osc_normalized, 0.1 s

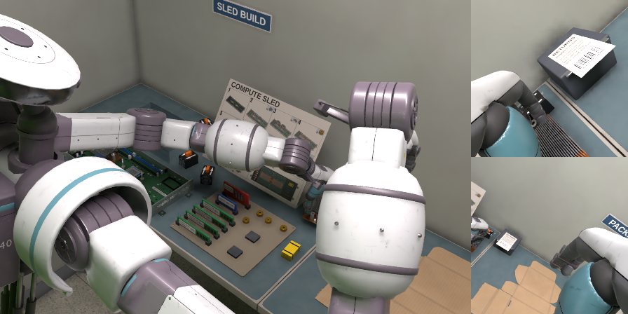R 429 -545 531, 0 0 -100, 100 0 0, 119, tips 21 -14 152, 30 130 154, 6 130 155. L 795 -241 52, 0 1 -100, -97 23 0, 51, tips 21 -9 153, 21 -104 155, 9 -56 78. Base. Camera -291 -811 1133, 61 52 -60, 66 -75 2

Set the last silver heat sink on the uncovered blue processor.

[0.000, 0.000, 0.000, 0.000, 0.000, 0.000, -1.00, 0.000, 0.000, 0.000, 0.000, 0.000, 0.000, 0.000, 0.000, 0.000, -0.016, 0.006, 0.036, 0.000, 0.000, 0.014, 0.40, 0.000, 0.000, 0.000, 0.000, 0.000, 0.000, 0.000, 0.000, 0.000, 0.000, 0.000, 0.000]
